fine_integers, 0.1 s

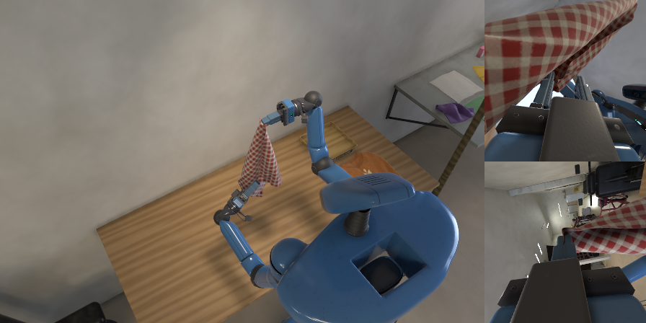R 576 -11 1591, 9 99 -9, 0 -9 -100, 2. L 546 53 1259, -2 -83 56, -58 46 67, 40. Base. Camera -385 643 2741, 56 -31 -77, -52 -85 -3
57598,-1102,159128,-16596,669,-720,176,54552,5331,125909,9421,-3218,5602,3998,0,0,0

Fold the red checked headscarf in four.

57577,-1115,159159,-16602,668,-721,28,54630,4551,126572,9423,-3221,5605,3598,18,20,-7
